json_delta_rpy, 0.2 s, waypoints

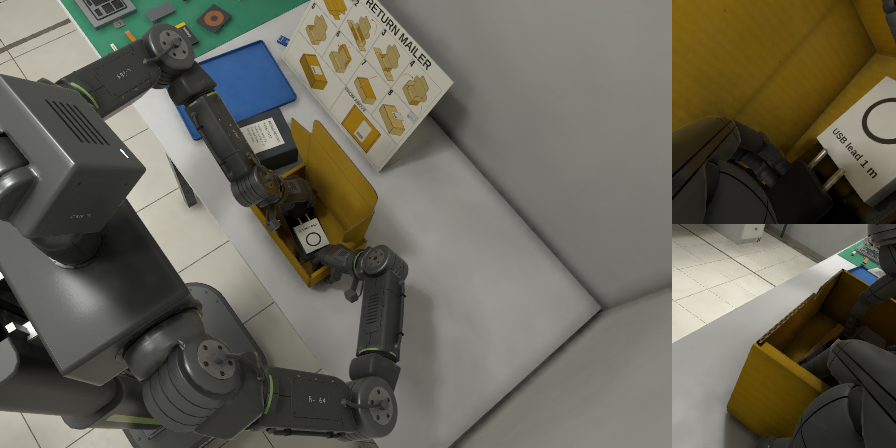R 396 -116 775, -28 -3 -96, -12 99 0, 17, tips 13 24 105, 17 54 106, 3 54 105, -11 55 102, -23 56 92. L 443 46 787, 1 0 -100, -98 18 -1, 43, tips 13 -11 105, 18 -67 105, 3 -67 105, -11 -67 103, -23 -69 91. Base. Camera 121 -323 1934, 30 23 -93, 79 -60 11

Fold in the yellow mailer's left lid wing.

{"right": {"position": {"x": -1.1, "y": 0.4, "z": 0.3}, "rotation": {"roll": -1.0, "pitch": 0.0, "yaw": -1.5}, "grip": 0.11, "thumb": {"thumb_x": 1.0, "thumb_y": 8.0, "thumb_z": -2.0}, "index": {"index_x": 0.0, "index_y": -5.0, "index_z": -1.0}, "middle": {"middle_x": 0.0, "middle_y": -0.6, "middle_z": -0.2}, "ring": {"ring_x": 0.0, "ring_y": -5.0, "ring_z": 0.0}, "little": {"little_x": 0.0, "little_y": -4.0, "little_z": 0.0}}, "left": {"position": {"x": -1.1, "y": 1.4, "z": 42.3}, "grip": 0.59, "thumb": {"thumb_x": 0.0, "thumb_y": 3.0, "thumb_z": 0.0}, "index": {"index_x": 0.0, "index_y": -3.0, "index_z": 0.0}, "middle": {"middle_x": 0.0, "middle_y": -3.0, "middle_z": 0.0}, "ring": {"ring_x": 0.0, "ring_y": -3.0, "ring_z": 0.0}, "little": {"little_x": 0.0, "little_y": -3.0, "little_z": 0.0}}, "base": {"forward": 0.3, "left": 0.1, "turn_left": 0.0}}
